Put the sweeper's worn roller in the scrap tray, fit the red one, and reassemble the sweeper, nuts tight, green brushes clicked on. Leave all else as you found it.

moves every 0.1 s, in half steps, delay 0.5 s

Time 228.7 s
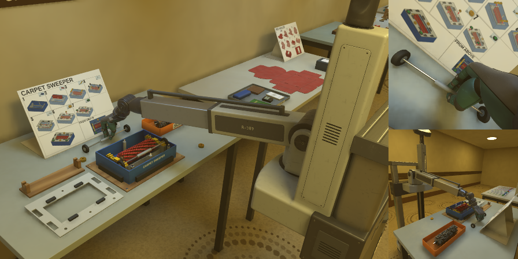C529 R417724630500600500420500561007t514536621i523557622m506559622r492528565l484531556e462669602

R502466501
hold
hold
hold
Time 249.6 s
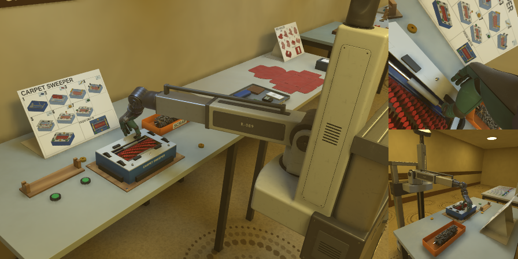C529 R447708611529595510422517560058t515511622i521584623m504584623r488584619l472585605e478652580

hold
hold
R502500501
R502500501
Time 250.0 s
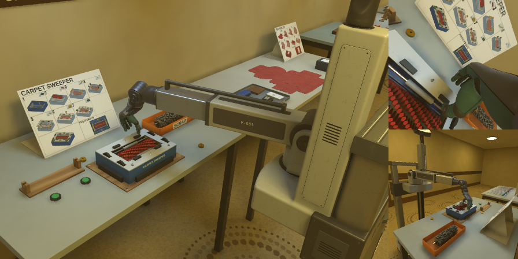C529 R447700611529595510422517560058t515511622i521584623m504584623r488584619l472585605e478646580

Ri500501500
Rt500495500i500506499m500504500r500495500l500499500
Rt500488501i501512498m501511501r500479495l501488502
Rt500483500i502516496m502517500r502457478l505464494
Rt500484499i502513496m502517499r503458468l508453477
Rr503473470l508463467
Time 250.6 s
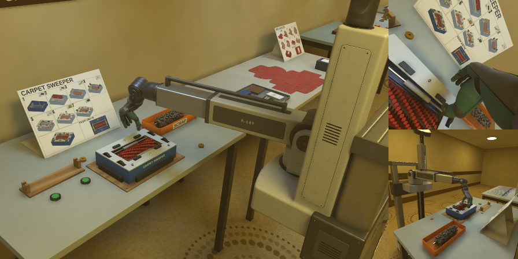C529 R447698611529595510422517560058t515511622i521585623m504584623r488584619l472585605e478644580

Ri501503499l505483472
Rt501499500l502496488
Rr500499497l502499497
R488500495499496502500t500504500i500497501m500495500r501498494l501500497
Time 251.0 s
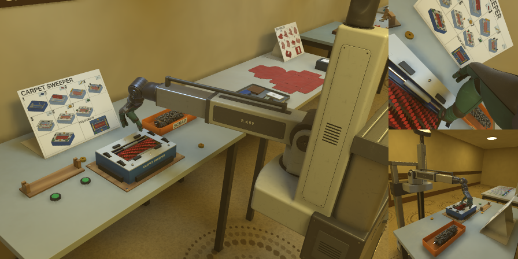C529 R447698611529595510422517560091t514494623i523601620m506600623r489543600l477550600e478644580

R465500483495486506500t500508500i500494502m500492500
R443500471492478509500t500511500i500491502m500489500l500500498
R431500467492472509500t500511500i500490502m500489500
R426500463491470511500t500511500i500491502m500489500
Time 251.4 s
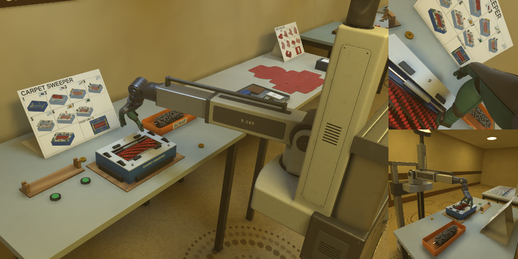C529 R447698611529595510422517560093t515490622i524604619m506605622r491533583l482533574e478644580

R423502460490470512500t500511500i500492501m500489500
R421502460491468513500t500510500i500492501m500489500
R424500463491468513500t500507500i500491500m500489500
R423502460488468514500t500505500i500490500m500495500
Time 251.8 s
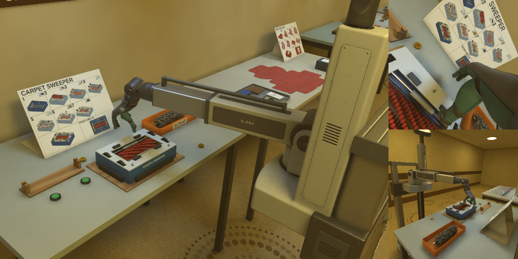C529 R436698605523597510413516548077t515501622i524594622m506594623r492532578l482532571e473644579

R425504461488466514500t500505500i500495500m500495500
R430512465490466512500t500506500i500495500
R438526470490470512500t500498500i500498500m500498500
R452544476492480509500t500505499i500493500m500495499r500499497l501500498
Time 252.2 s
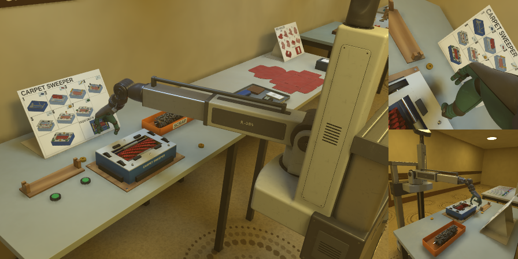C529 R417699595511599507403510522051t515514622i524582623m506578623r492531578l482532571e463645578

R466558484496490505500t500498500i500498500m500499500r499500500l501500500
R481564491t500502500i500499500l500500501
R493562496499500502500t500504499i500498500m500499500r500500501l500500501
R498546499t501513497i499494499m500494499r500499496l501500498
